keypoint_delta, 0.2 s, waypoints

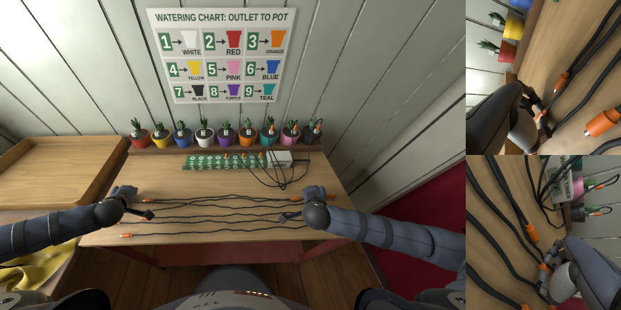R 330 590 272, 59 81 3, -1 -3 100, 3, tips 17 37 106, 17 65 107, 6 43 74, -10 40 66, -21 39 60. L -418 593 272, -47 88 1, 1 2 -100, 1, tips 17 -35 106, 18 -58 107, 7 -43 65, -10 -41 58, -21 -40 52. Base. Head 0 48. Camera 592, 0 74 67, 100 0 0

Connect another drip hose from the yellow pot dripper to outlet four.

R500503500499500502499501493t500500500i500501501m499500500r500500500l500500500 L500503500500499503500500494t502490495i502510495m500500499r500500500l500499499 B500500500
